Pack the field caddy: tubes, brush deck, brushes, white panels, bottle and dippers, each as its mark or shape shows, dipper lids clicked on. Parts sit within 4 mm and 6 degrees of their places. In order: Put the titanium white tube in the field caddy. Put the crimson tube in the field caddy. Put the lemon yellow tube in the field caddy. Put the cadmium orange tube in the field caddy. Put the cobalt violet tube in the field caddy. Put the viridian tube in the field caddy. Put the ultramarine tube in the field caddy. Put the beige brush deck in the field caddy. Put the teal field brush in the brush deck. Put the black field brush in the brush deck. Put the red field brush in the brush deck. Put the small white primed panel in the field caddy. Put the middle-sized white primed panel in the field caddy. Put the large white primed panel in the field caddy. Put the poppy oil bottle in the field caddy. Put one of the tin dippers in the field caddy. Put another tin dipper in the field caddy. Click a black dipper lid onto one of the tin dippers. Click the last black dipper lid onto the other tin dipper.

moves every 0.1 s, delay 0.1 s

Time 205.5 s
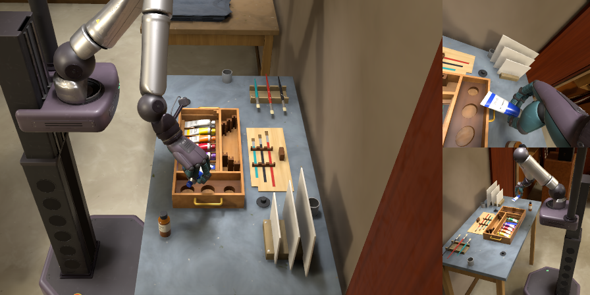C542 R484735478503600500590497456022t515526624i524564626m506564625r490542556l478542551e457622549

R501499544499448496500
R501500544498447497500
R502500544498447497500
R502500544497447497500e505506498
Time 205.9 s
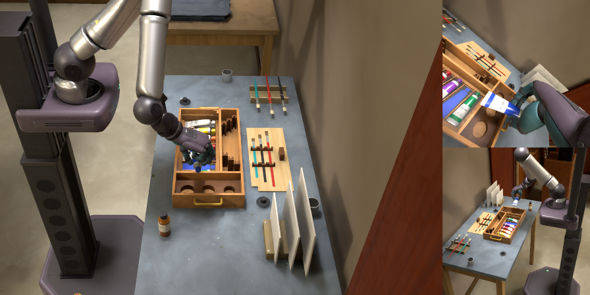C542 R484735493506600500599494515022t515526624i524564626m506564625r490542556l478542551e457622546

R502501544497448497500e506507503
R502501544497448497500e505507508
R502503544497448497500e505507511
R501506544496448497500e504508514
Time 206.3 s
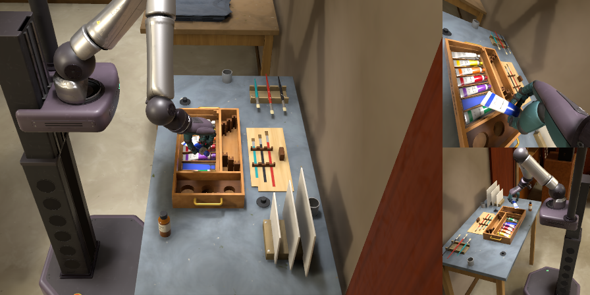C542 R486735508509600501573493569022t515526624i524564626m506564625r490542556l478542551e458623546

R501517543496449497500e510515516
R501535541496452497500e518526516
R501545533496461498500
R500546523498473499500e516517485
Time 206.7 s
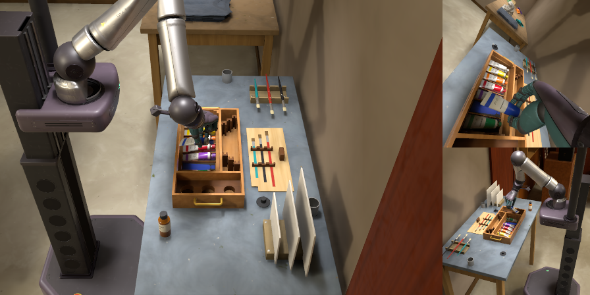C542 R486742522512599501523496597022t515526624i524564626m506564625r490542556l478542551e461627551

R499536514499483499500e504497458
R499521506e498488457
Re496491473
R500501500500499499500
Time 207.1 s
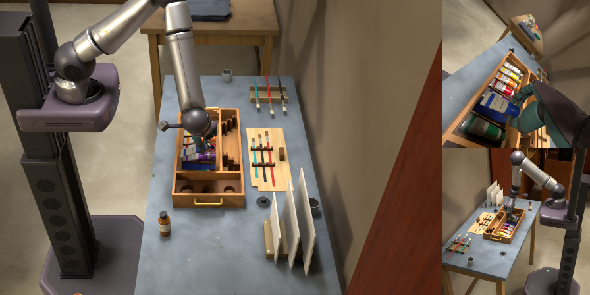C542 R486754527512599502503497600022t515526624i524564626m506564625r490542556l478542551e464630543

hold
hold
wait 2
R501511500499500501500
R502524501499499502500
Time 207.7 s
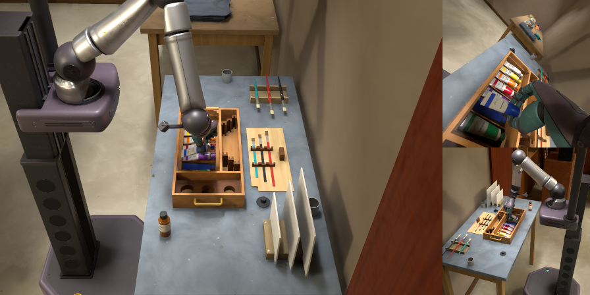C542 R487754527513599502503498600022t515526624i524564626m506564625r490542556l478542551e464629540

R501535500499499503500e513518472
R500537500e507512451
R499530499500500500500e502508449
R499520499e500507462
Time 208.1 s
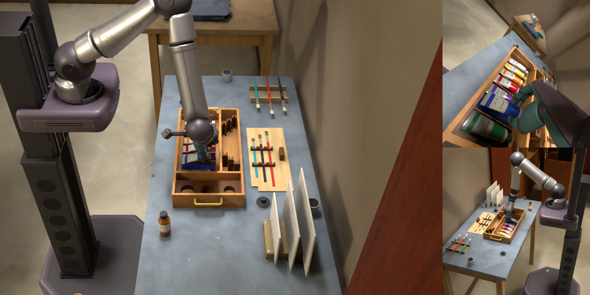C542 R487764527510600501502499600022t515526624i524564626m506564625r490542556l478542551e467634534

R500510500t504519495i499488497r500501499e500504480
hold
hold
hold
